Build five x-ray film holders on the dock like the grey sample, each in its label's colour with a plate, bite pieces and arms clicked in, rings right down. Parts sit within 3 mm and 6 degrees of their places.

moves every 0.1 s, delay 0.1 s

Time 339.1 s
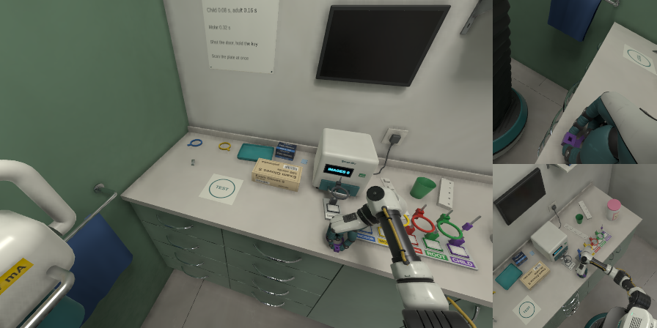C540 R578663334494597476403500524004t515532624i516559625m506544572r490540564l479539558e588618266

R499492499t501511497i502490497m500500497r500500497l501501497
R499487499m500500497r500500497
R499485499m500500497r500500497l500500498
R499487499m500500497r500501497l500500498
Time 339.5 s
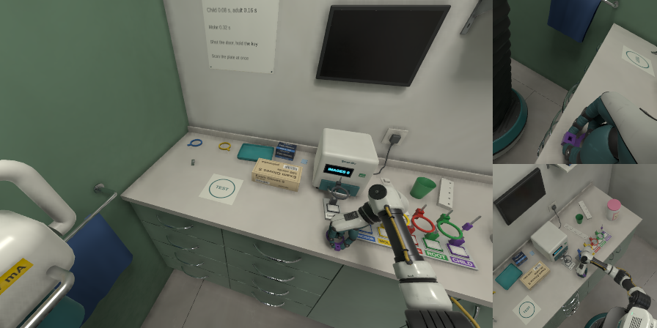C540 R578659334495597476403500524004t515533624i516559625m506544568r490540560l479540555e589617265

R499492499
Rm500500497r500501498l500501498
hold
Rm500500497r500501498
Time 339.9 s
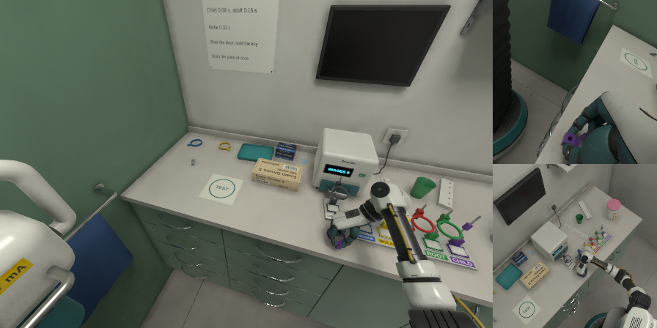C540 R578657334495597476403500524004t515533624i516559625m507544565r490541558l479540552e590617265

R499497499500501500500
R501491499499504498500m500501498r499501499l500501499
R504485498499508496500
R508480496497515494500
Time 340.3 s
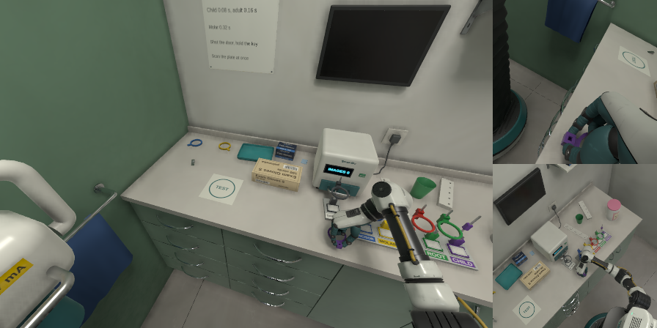C540 R579654334496597476405503530004t515533624i516559625m507545562r490542556l478541551e592616264

R511478494496522492500t502510497r500501499
R513477493494527490500
R514478492493530490500
R515479492492531491500
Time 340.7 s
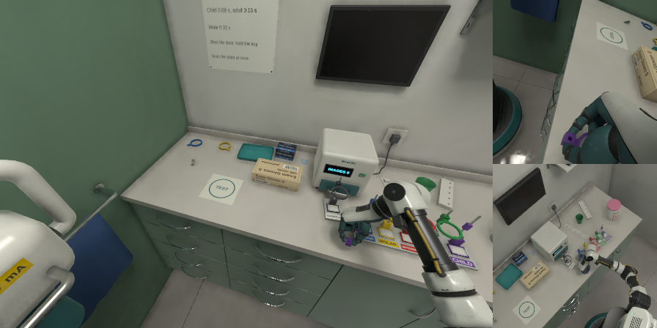C540 R585646331498595469423518561004t515533624i516559625m507545562r490543556l478541551e601611256

R515480492492531492500
R517481494492531491500
R519483495492531491500
R522485497493531491500
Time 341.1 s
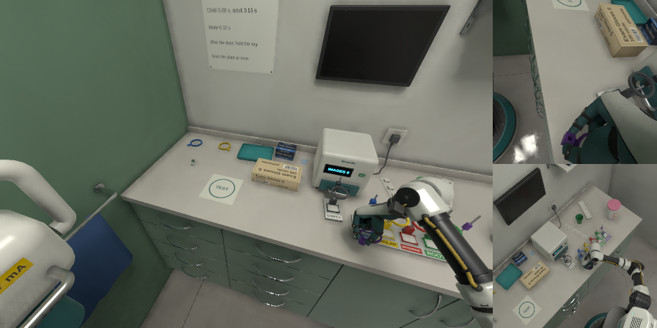C540 R592638328494591460459534584004t515533624i516559625m507545562r490543556l478541551e610603250

R526485499494532491500
R531485501496531490500
R535485503497531489500
R540485504498531489500
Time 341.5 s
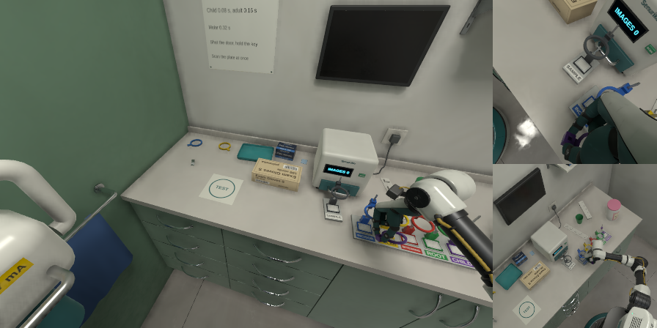C540 R605633328488590458505542590004t515533624i516559625m507545562r490543556l478541551e615596248

R543485506499531489500
R547485507500531489500
R549486507501531490500
R551486507503532490500
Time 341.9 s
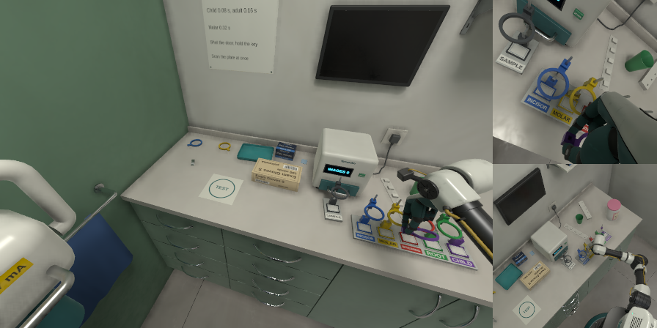C540 R625627331483592465550539577004t516533624i516559625m507545562r490543556l478541551e616593251

R550487506504531490500
R551488506505532491500
R550489506506532492500
R548491506507531492500
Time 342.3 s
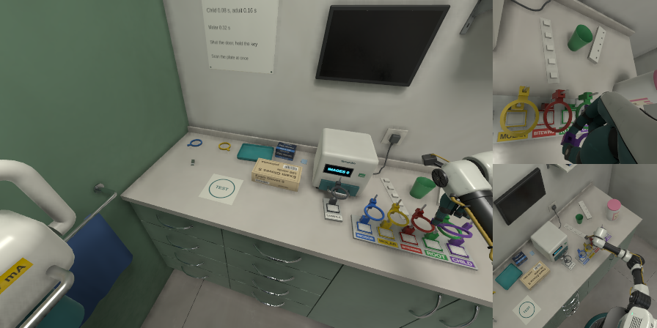C540 R643623334481596478580528553004t516533624i516559625m507545562r490543556l478541551e614594255

R545493506508531492500
R542495505509531492500
R541496505510531492500
R539497504510530492500
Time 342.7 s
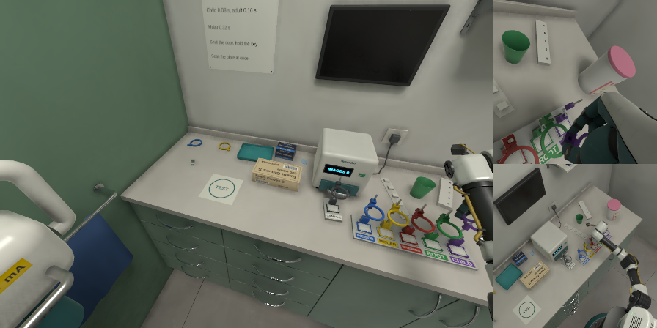C540 R665621338487599500599513509004t516533624i516559625m507545562r490543556l478541551e609594267

R536498504510529492500
R531501503510526492500
R524503502509521493500
R516505500507515495500
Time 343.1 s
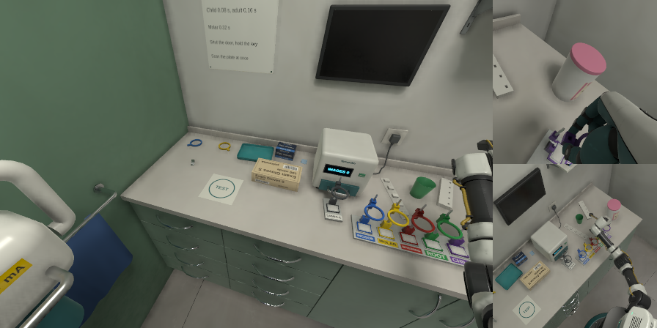C540 R679621339498599515597506476004t516533624i516559625m507545562r490543556l478541551e606592275

R509506499505509497500
R503504499502504498500
hold
R498498499
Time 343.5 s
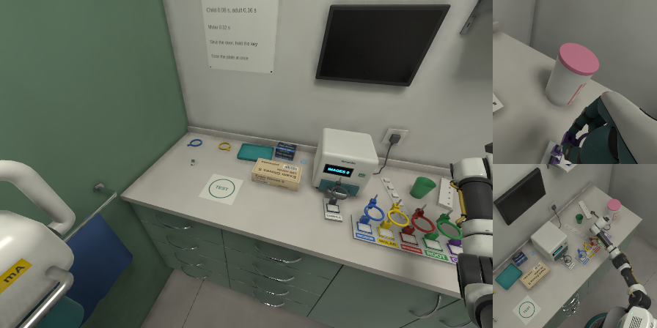C540 R683623340504598520594503465004t516533624i516559625m507545562r490543556l478541551e604591278

R498498498501500499500
hold
R498498498500500500500
R498499498
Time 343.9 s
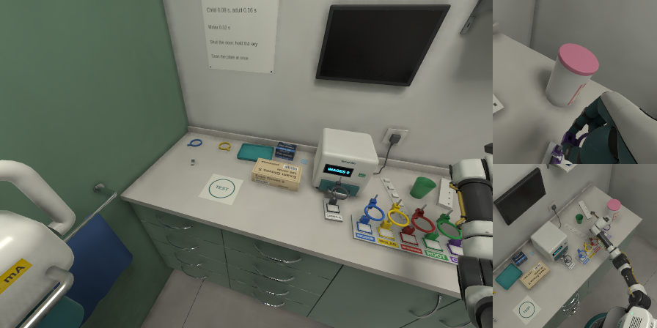C540 R683623340504598520594503465004t516533624i516559625m507545562r490543556l478541551e604591278

R498501498
R498503498
R498504498
R498504498
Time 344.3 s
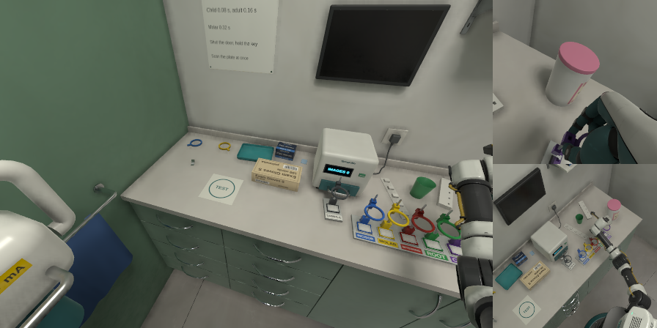C540 R683625340504598520594503465004t516533624i516559625m507545562r490543556l478541551e604592278

R499504498
R499504498
R498504499
R498504499
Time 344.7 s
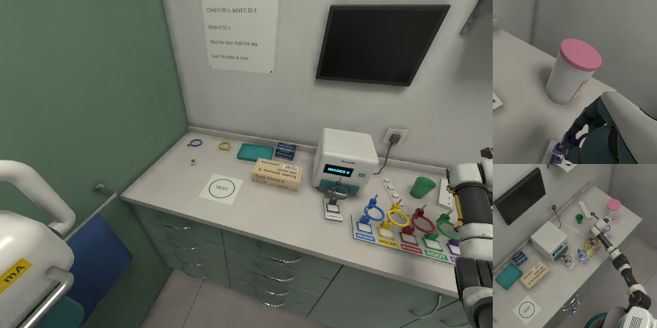C540 R683627340504598520594503465004t516533624i516559625m507545562r490543556l478541551e604592277

R498504498
R499503498
R499503498
R498504499
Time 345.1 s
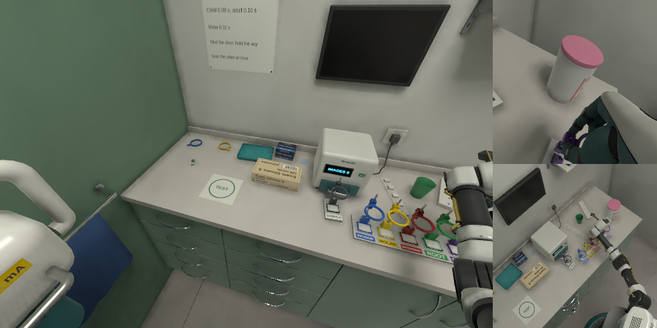C540 R683630340504598520594503465004t516533624i516559625m507545562r490543556l478541551e603593277

R498504499
R499504499
R499503498
R498504498
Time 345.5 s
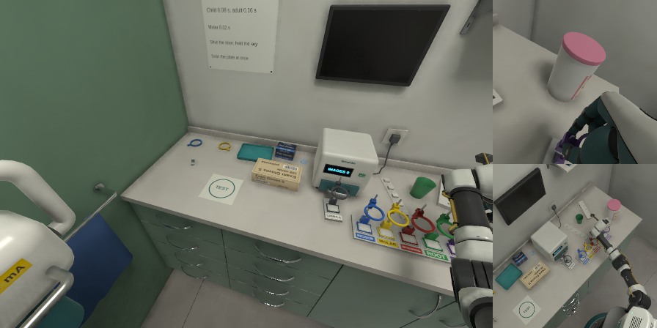C540 R683632340504598520594503465004t516533624i516559625m507545562r490543556l478541551e603594278

R498504498
R499504498
R499504498
R498503499
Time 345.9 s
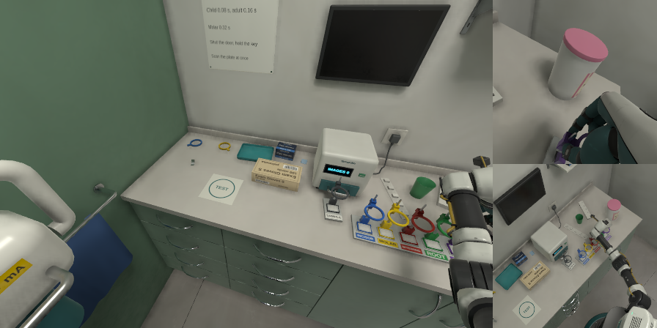C540 R683635340504598520594503465004t516533624i516559625m507545562r490543556l478541551e602594278

R498503498
R499502498
hold
R498500499500501500500
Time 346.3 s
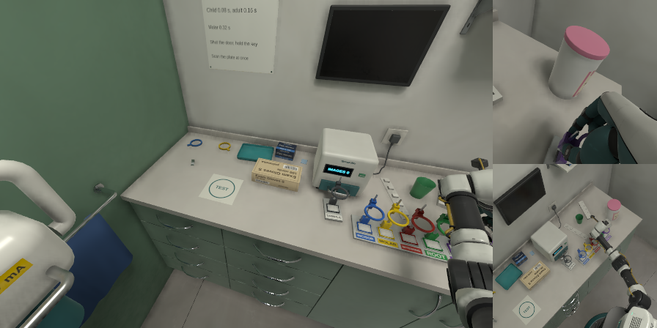C540 R683636340504598520594503465004t516532624i517559625m507545562r490543556l478541551e602595278

hold
hold
R499498498
hold
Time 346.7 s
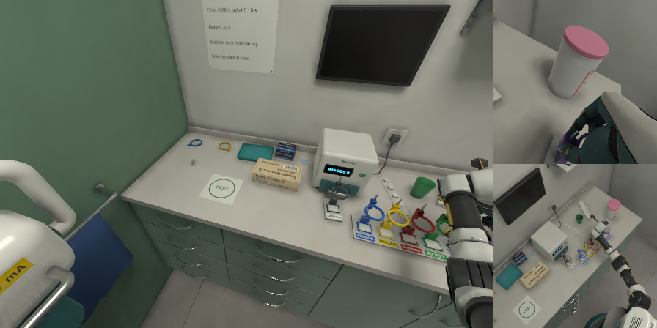C540 R683636340504598520593503464004t516532624i517559625m507545562r490543556l478541551e602594278

hold
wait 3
Rt501506498i500495498
Rt500501500i500499500
Rt500498500i500502500
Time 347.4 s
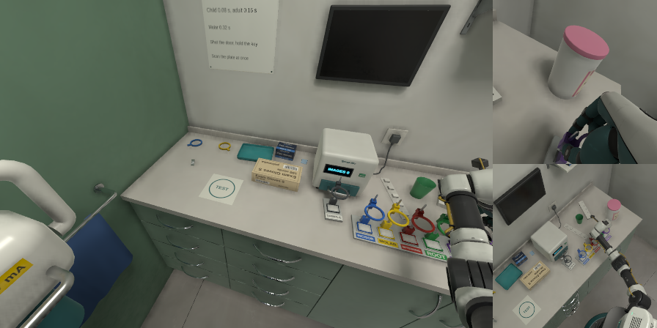C540 R683636340504598520593503464005t516532624i516559625m507545562r490543556l478541551e602594278

Rt500496500i500504500
Rt500491500i500511500m500500502r500499502l500499501
Rt500488500i499514500m500500504r500499504l500499503
Rt500493500i499510500m500498508r500497504
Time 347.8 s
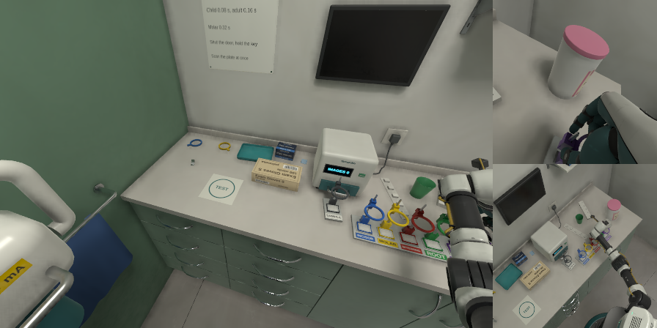C540 R683637340504598520593503464020t515523624i516569625m507545564r490542558l478541552e602594278

Rm500498508r500499506l501499505
Rm500499507
Rr500500503l500500503
R498494498r500500502l500500502
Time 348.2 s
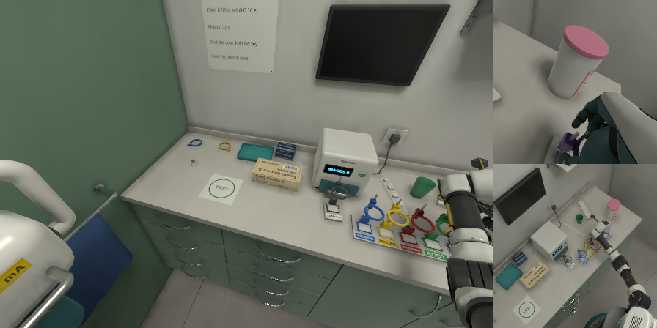C540 R683636340504598520593503464024t515520624i515574625m507543573r490540563l479540557e602594278

R498486498r500500502
R498475498500499499500r500500502
R496463500500498498500l501500501
R489457502499496498500
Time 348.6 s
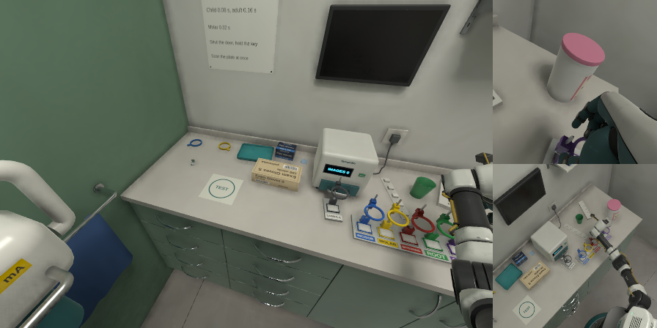C540 R683628340505598520594502466024t515520624i515574625m507543574r490540566l479540559e604593277

R478455506499495498500
R467461510499494499500
R458471514499493501500
R452479515500492502500
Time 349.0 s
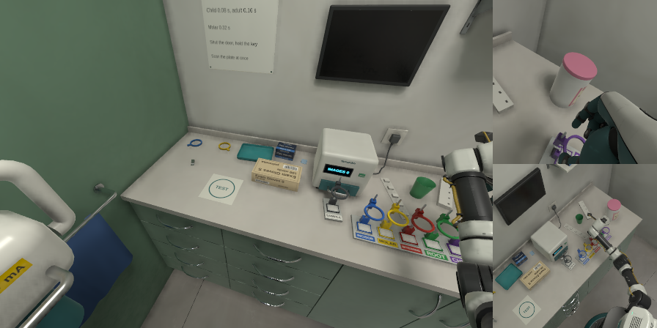C540 R673614343506598519596500472024t515520624i515574625m507543574r490540566l479540559e604593276

R450482515500492502500
R453483512500492501500
R458484510501493501500
R467488508501494502500
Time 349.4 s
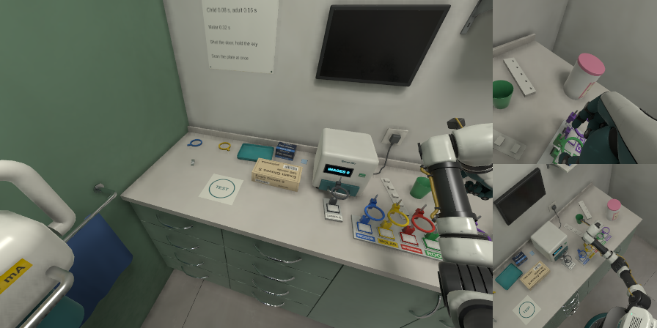C540 R654607349502598520599501483024t515520624i515574625m507543574r490540566l479540559e600598278

R475491506501496502500
R484494503
R492496501500499501500
hold
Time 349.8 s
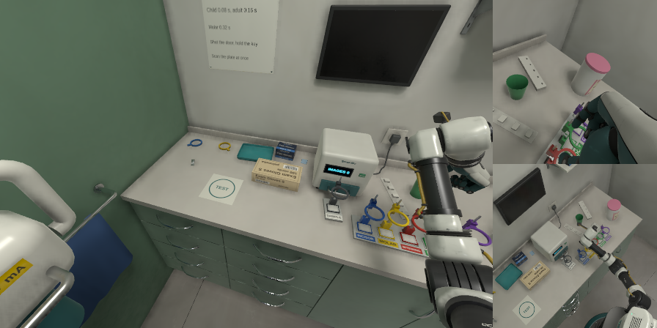C540 R645604352500598521599503488024t515520624i515574625m507543574r490540566l479540559e596600280

hold
hold
hold
hold
